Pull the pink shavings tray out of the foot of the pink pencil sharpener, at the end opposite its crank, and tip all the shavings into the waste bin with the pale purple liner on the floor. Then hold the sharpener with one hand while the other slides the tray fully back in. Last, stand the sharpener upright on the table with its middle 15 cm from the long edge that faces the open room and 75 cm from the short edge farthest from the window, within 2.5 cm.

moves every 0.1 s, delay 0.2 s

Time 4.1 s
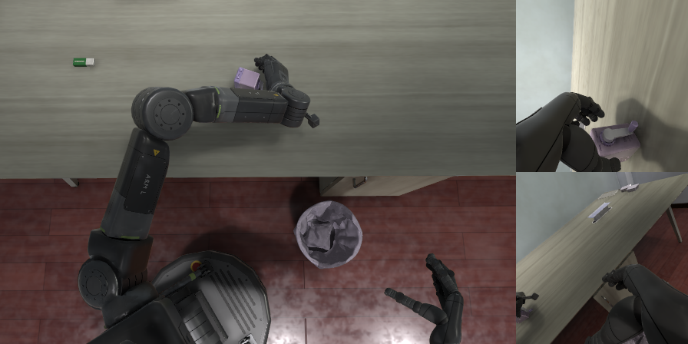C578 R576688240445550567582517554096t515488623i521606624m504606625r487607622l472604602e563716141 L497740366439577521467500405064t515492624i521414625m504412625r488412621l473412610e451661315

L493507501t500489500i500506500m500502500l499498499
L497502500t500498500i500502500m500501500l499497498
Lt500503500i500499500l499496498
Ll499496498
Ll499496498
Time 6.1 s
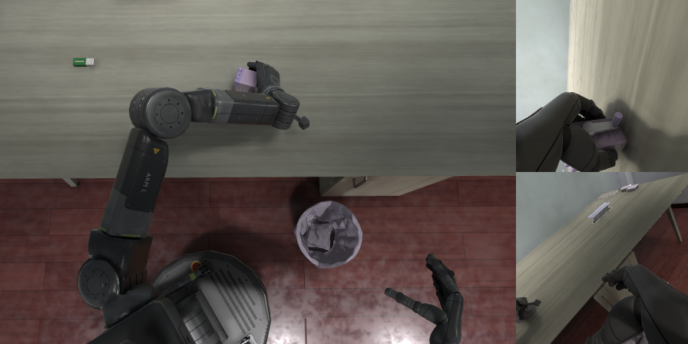C578 R576688240445550567582517554096t515488623i521606624m504606625r487607622l472604602e563716141 L493745367439577521467499405040t516481624i521426625m504426625r487427622l472411609e450663315

L500485499501501500500
L500483497501505500500
L500482494501510501500
L500483490502518501500e476491503
L500485487502524501500
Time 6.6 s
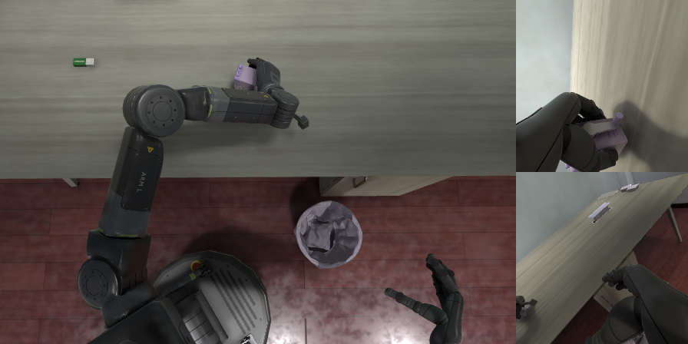C578 R576688240445550567582517554096t515488623i521606624m504606625r487607622l472604602e563716141 L494739366441576526461500408040t516482624i521427625m504427625r487428621l472411609e446659315

L501488483502527501500
L501490479503529501500t499467490
L502493475503529501500
L503494473502528501500
L503495471502528501500
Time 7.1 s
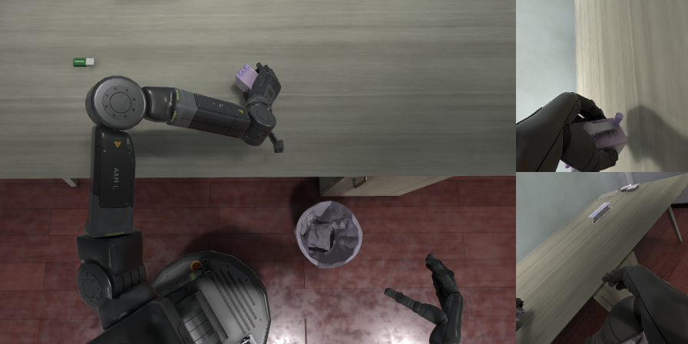C578 R576688240445550567582517554096t515488623i521606624m504606625r487607622l472604602e562716141 L495733358459573554422503437040t516482624i521427625m504427625r487428621l472411609e428656316

R499500500t500502501i500498501m500497500r500497500l500498501 L503495471502528501500
R495504504500499500500t500508501i500492501m500492500r500492500l500494503 L502496470502528501500
R490508508500498499500t500511501i500489501m500488500r500488500l500492504 L502496471503528501500
R487511511500498499500t500507500i500494500m500495500r500495500 L502496471503529501500
R486512512501497499500t500505500i500496500m500495500r500495500l500496502 L502496472502529501500
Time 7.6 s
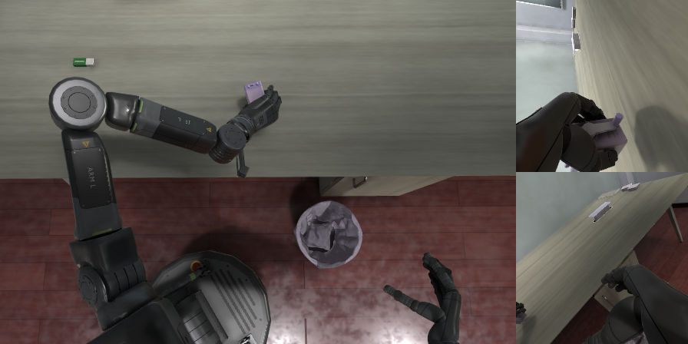C578 R574690242445551566581516556087t515496624i521597626m504598625r488599622l472599605e562717142 L498732344490570571401502483040t516482624i521427625m504427625r487428621l472411609e410660315

R484514514501496498500t500508501i500496500 L502496472502529501500
R483515515501494497500t500501500i500498500m500498500r500498500 L503496472502528501500
R482516516500493497500t500499500m500499500e495511512 L503495472502529500500
R482516516500493497500e495511513 L504495473502529500500e485498492
R481516516501492497500 L505495473501529499500e497476494
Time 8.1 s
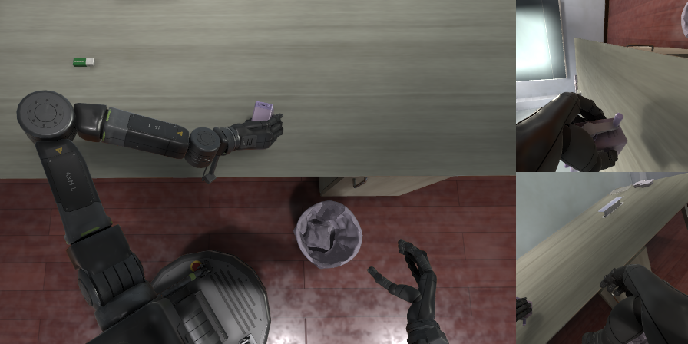C578 R566698249441552562577513563077t515501625i521593625m504594625r488594622l472595607e559722146 L500730330525568569406500534040t516482624i521427625m504427625r487428621l472411609e393669311

R482514516501492497500 L503494474502528499500e509458495
R482514516501492497500 L502495474501529499500t499467490m501509498r501505499l500501500
R480513516501491496500 L502495474501529500500e521460497
R480515515500491496500 L503496476500528500500
R480514516501491496500 L504495475500529499500l500501500
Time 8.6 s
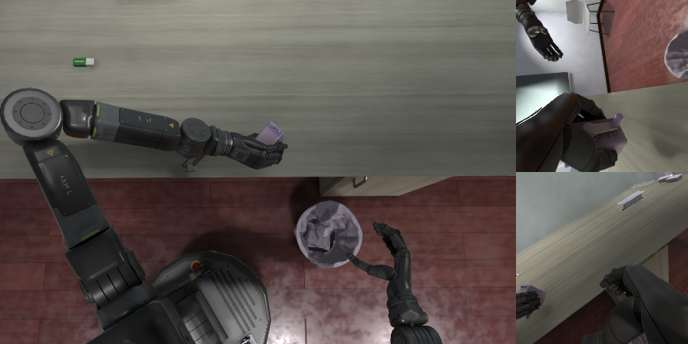C578 R556706258436555553567508573078t515500624i521593625m504594625r488594622l472595607e557726152 L504729316558566548435501576040t515482624i521427625m504427625r488427621l473412609e397653308

R481514516501492497500 L504495475500530499500
R480513516501492497500 L504495474501529499500
R479513516500492496500 L504495474501529499500
R479512515501492496500 L505496474500529499500
R480512515501493497500 L506496475500529499500
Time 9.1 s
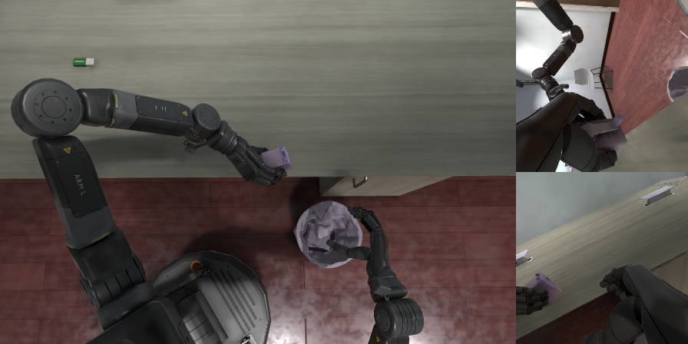C578 R545714267432559543556503583078t515500624i521593625m504594625r488594622l472595607e554728159 L506727302575564514481501598040t515482624i521427625m505427625r488427621l473413609e411643309

R481512514501494498500 L506496476500529499500e537496503
R484509512500495498500 L505495479501529498500e538497502
R488507509500497498500 L504496483501527499500
R490504507500498499500 L503496488500521499500
R491505505500498499500 L502498492500514499500
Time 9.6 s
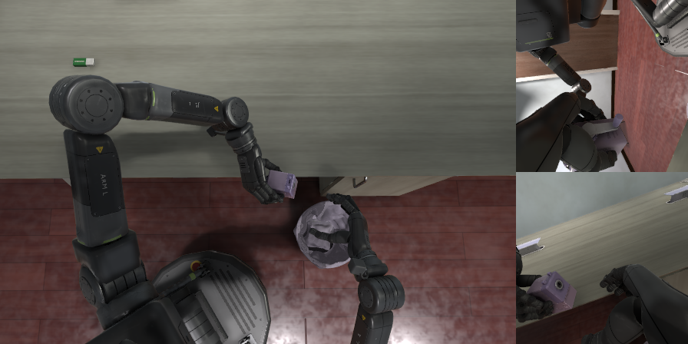C578 R536720274431562537547500588078t515500624i521593625m504594625r488594622l472595607e551729166 L509725290574563474533500595040t515482624i521427625m505427625r488427621l473413609e429641311

L501498496500507499500
hold
hold
hold
hold
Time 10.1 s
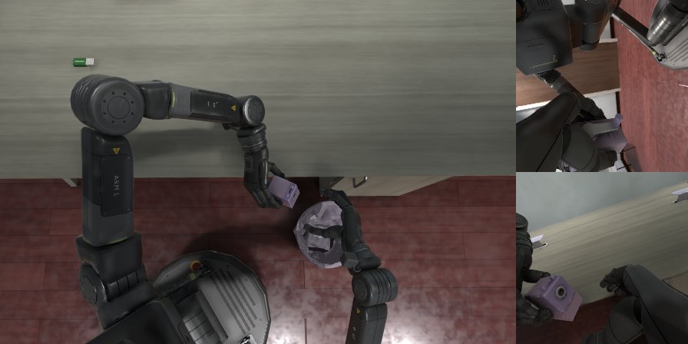C578 R534721276430563535545500589078t515500624i521593625m504594625r488594622l472595607e550729167 L510725288570562464545500589040t515482624i521427625m505427625r488427621l473413609e434642311

hold
hold
R499498498
hold
R500498498
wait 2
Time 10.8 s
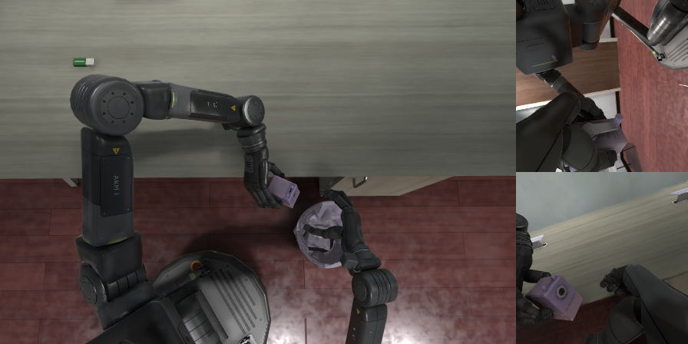C578 R534721275430563535545500589078t515500624i521593625m504594625r488594622l472595607e550729167 L510725288570562465545500589040t515482624i521427625m505427625r488427621l473413609e434642311

R495499501t500505500i500495500m500495500r500495500l501494502 Lt501467490m500509498r500505499l500501500
R490500504e501499504
R483501509i500495500m500495500r500495500e503495507
R479502512499499499500t500502500i500499500m500499500r500497500e503492509
R478501512t500513500i500494500m500497500e500494511
R480502510t500501500i500499500m500499500
